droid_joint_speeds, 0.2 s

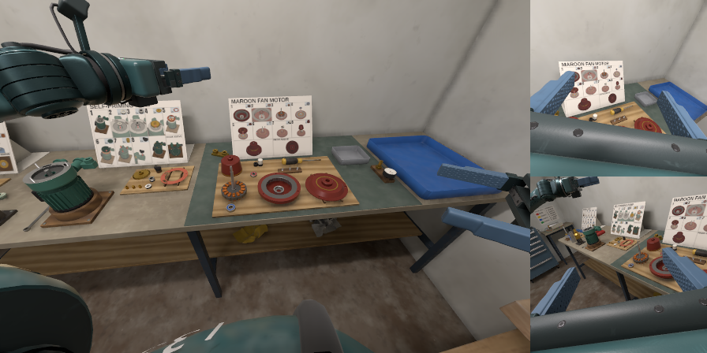R joints 1 47 25 131 -61 65 -34, 361 -204 1160, 37 92 -9, 93 -37 -3, 110. L joints -7 100 27 132 43 -32 -112, 490 271 1274, 95 -29 -7, -29 -96 2, 110. Torso joints 407. Base. Head 12 39. Camera 112 18 1346, 76 16 -63, 21 -98 0

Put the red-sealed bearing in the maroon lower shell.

[0.00, 0.00, 0.00, 0.01, 0.00, 0.00, 0.01, 0.00, 0.02, -0.02, -0.01, 0.01, 0.02, -0.01, -0.03, 0.00, 0.000, 0.034, -0.012, 0.04, 0.00, 0.00]
